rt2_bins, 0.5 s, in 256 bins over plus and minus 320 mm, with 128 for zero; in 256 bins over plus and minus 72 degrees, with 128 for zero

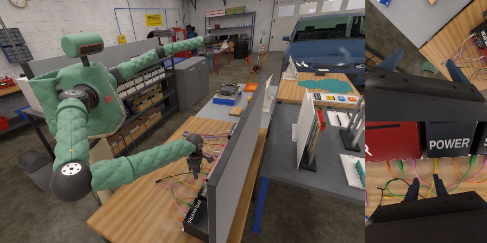R 710 -378 102, 0 0 -100, -26 -97 0, 36. L 838 492 470, -1 0 -100, 18 -98 0, 110. Base. Camera 754 -1054 814, -11 86 -49, 99 8 -10

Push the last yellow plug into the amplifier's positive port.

0 119 180 127 128 128 184 171 128 129 128 128 128 128 0 128 128 128
